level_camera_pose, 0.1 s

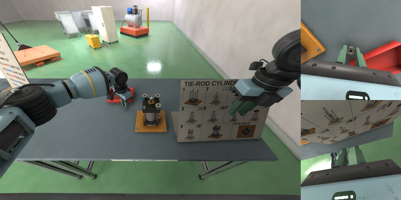R 311 282 224, -1 100 0, 100 1 -7, 26. L -159 473 428, -1 100 0, -75 -1 66, 25. Base. Head 0 45. Camera 502, 0 71 71, 100 0 0
R578571306499600500600501493026 L460618357499600500425499566025 B500500500 E500500

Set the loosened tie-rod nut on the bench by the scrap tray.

L460618357499600500425499566019
